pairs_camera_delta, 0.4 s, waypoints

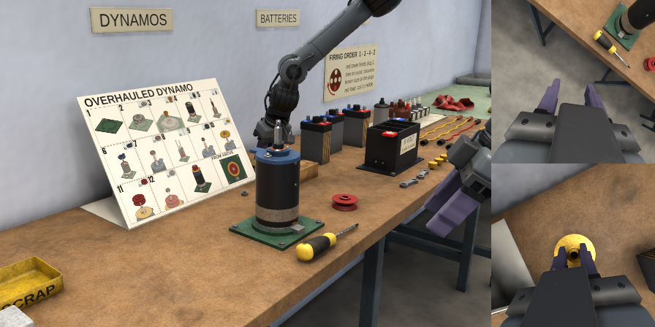R 53 -20 1394, -24 76 60, 81 -18 56, 27. L 277 74 674, -44 75 50, 28 -41 87, 50. Base. Camera 427, -1 -95 -30

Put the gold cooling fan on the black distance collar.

R: position x=+0 y=-10 z=-3 rotation rx=-0.2 ry=-0.7 rz=-0.4 grip=-27 | L: position x=+0 y=+0 z=+0 rotation rx=+0.0 ry=+0.1 rz=+0.0
